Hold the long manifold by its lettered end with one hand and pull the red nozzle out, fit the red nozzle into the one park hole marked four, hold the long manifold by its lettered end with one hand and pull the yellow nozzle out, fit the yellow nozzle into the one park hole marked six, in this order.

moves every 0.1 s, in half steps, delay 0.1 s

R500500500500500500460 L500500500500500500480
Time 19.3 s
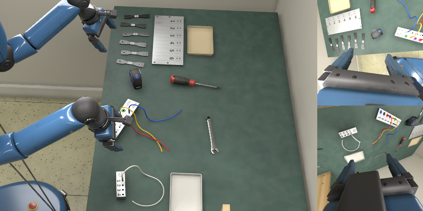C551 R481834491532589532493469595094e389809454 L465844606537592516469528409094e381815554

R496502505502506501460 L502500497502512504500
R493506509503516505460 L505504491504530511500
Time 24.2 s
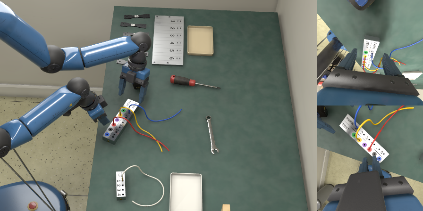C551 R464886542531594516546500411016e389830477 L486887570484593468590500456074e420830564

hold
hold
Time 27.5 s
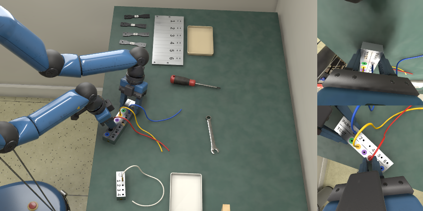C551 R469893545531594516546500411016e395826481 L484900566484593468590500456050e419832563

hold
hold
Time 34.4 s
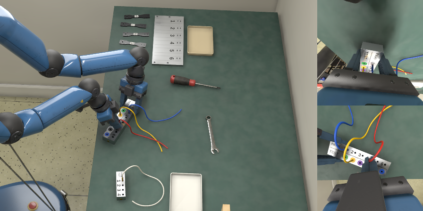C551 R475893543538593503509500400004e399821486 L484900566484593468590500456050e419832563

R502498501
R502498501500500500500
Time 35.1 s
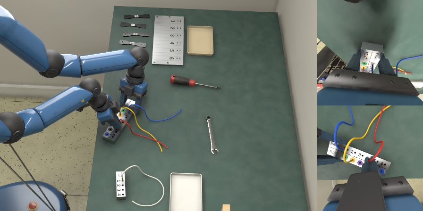C551 R475893543537593503509500400004e399821487 L484900566484593468590500456050e419832563

hold
R502502501500500500512
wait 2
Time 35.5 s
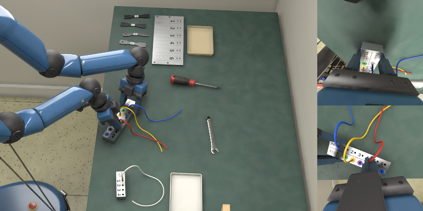C551 R475893543537593503509500400007e399821487 L484900566484593468590500456050e419832563

R502502501
R493494499
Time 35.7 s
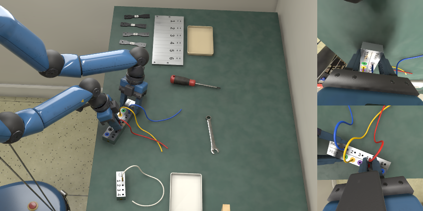C551 R475893543537593503509500400016e399821487 L484900566484593468590500456050e419832563

R478482498
R473478504502494501500
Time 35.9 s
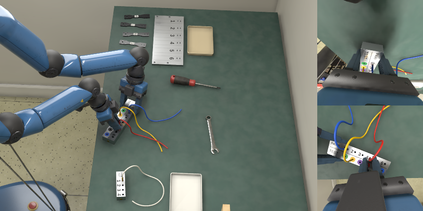C551 R474892543537593503509500400016e396824485 L484900566484593468590500456050e419832563

R482482516505482504500
R495490526505472504500
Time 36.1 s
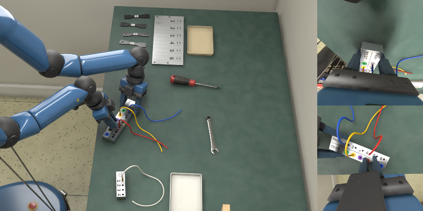C551 R470889544536593506513501401016e394825483 L484900566484593468590500456050e419832563

R504498534503468502500
R510504539502468501500
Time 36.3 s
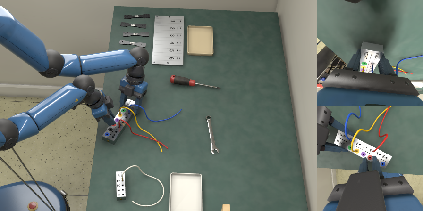C551 R470888547534593511524503403016e395825484 L484900566484593468590500456050e419832563

R513508538499468502500
R515512532497470500500
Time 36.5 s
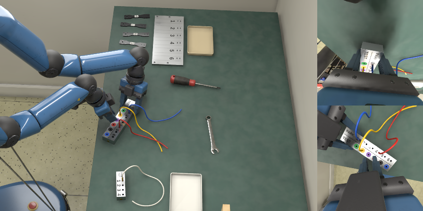C551 R471889551532593515536503407016e398822487 L484900566484593468590500456050e419832563

R517514524497474498500
R518514516497482498500
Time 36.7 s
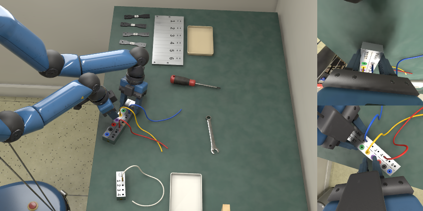C551 R472890554531594518546502411016e400819489 L484900566484593468590500456050e419832563

R517516511498492499500
R514514508
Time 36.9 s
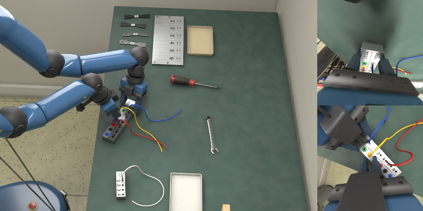C551 R474892556530593518551500414016e403816491 L484900566484593468590500456050e419832563

R509508505
R505504504
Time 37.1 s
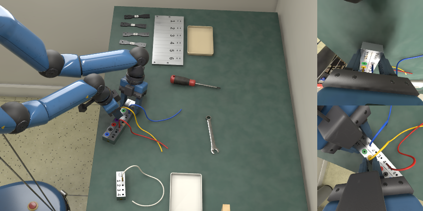C551 R475893556531593518552500414016e404814492 L484900566484593468590500456050e419832563

hold
hold
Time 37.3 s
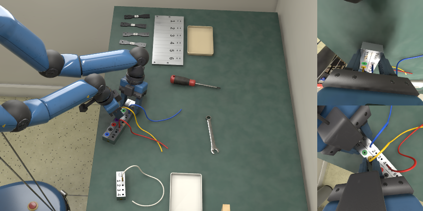C551 R475893557531593518551500414016e404814492 L484900566484593468590500456050e419832563

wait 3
R503502500500500500484
hold
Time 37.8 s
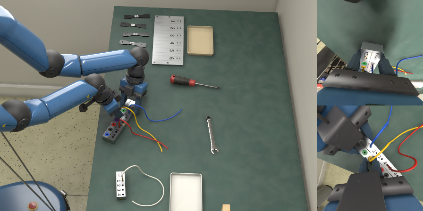C551 R475893557531593519551500414016e404814492 L484900566484593468590500456050e419832563

hold
hold
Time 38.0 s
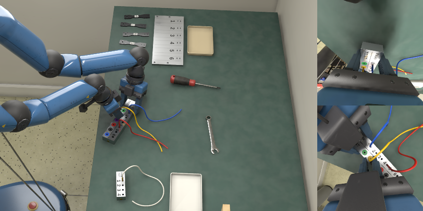C551 R475893556531593519551500414007e404814492 L484900566484593468590500456050e419832563

hold
hold
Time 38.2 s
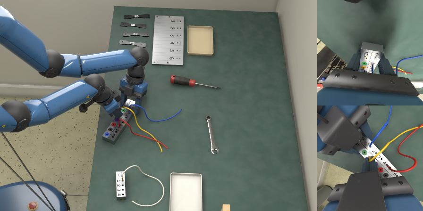C551 R475893556531593519551500414004e404814492 L484900566484593468590500456050e419832563

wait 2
R502498501
R502494501
R502490501
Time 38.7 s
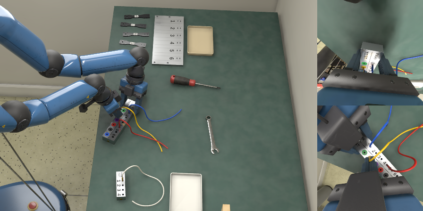C551 R475893556531593519551500414004e404814492 L484900566484593468590500456050e418832563

R502488501
R502490501
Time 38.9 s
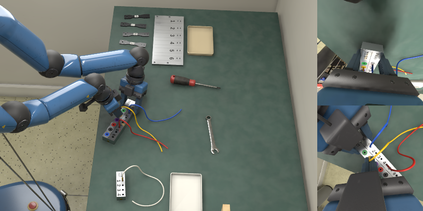C551 R475892556531593519551500414004e403815491 L484900566484593468590500456050e419832563

R503490502
R503488502
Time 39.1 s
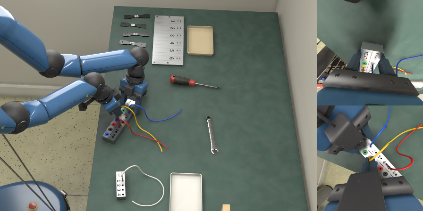C551 R475890556531593519551500414004e403815491 L484900566484593468590500456050e419832563

R501482498499502502500
R498476486496512499500
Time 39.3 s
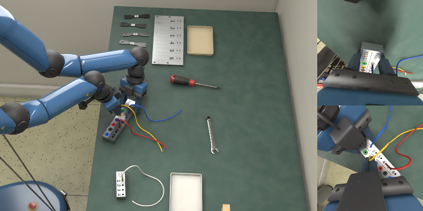C551 R475888556531593518551500414004e402816491 L484900566484593468590500456050e419832563

R497472472493522499500
R493476454493530499500
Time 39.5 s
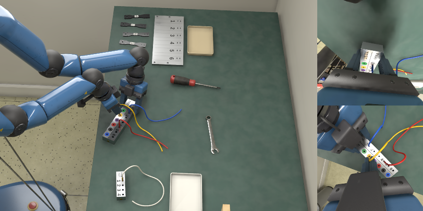C551 R474885553532594513544498410004e400818489 L484900566484593468590500456050e419832563

R490484439496534499500
R488496432498534499500
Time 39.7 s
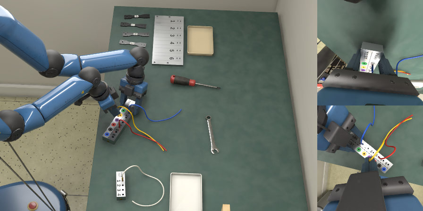C551 R473883547534594508532496405004e397823486 L484900566484593468590500456050e419832563

R488506432500534500500
R490516441503532500500
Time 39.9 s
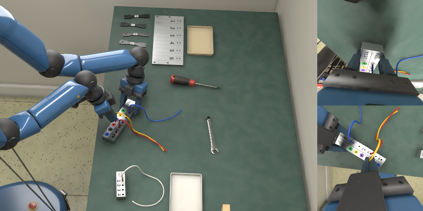C551 R471883539535593504519497402004e394827481 L484900566484593468590500456050e419832563

R492522455506526499500
R497524472504518501500
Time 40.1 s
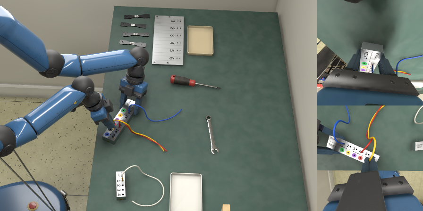C551 R470885533536593502509499400004e391829478 L484900566484593468590500456050e419832563

R500522487503512500500
hold
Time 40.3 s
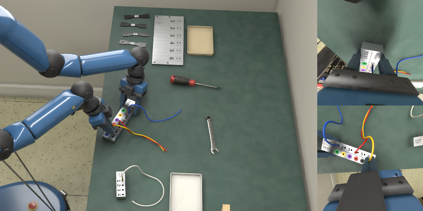C551 R470887532536593501504500400004e391830477 L484900566484593468590500456050e419832563

R502506501
hold
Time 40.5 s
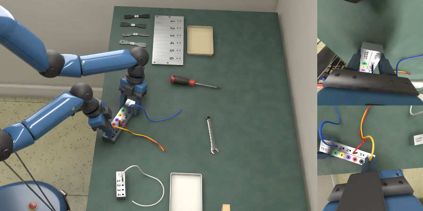C551 R470888532536593501503500400004e390830476 L484900566484593468590500456050e419832563

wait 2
R502504501500500503500
R502508501
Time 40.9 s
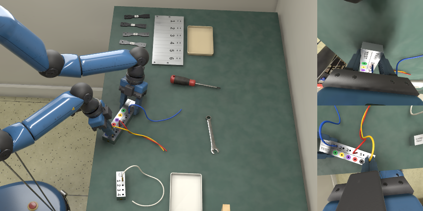C551 R470888532536593501504500400004e391830477 L484900566484593468590500456050e419832563

R504510501
R504510501499500502500
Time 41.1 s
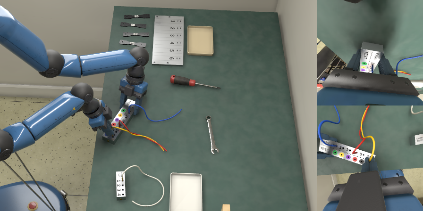C551 R470889532535594502503500400004e391830477 L484900566484593468590500456050e419832563

R502508501
R502506501
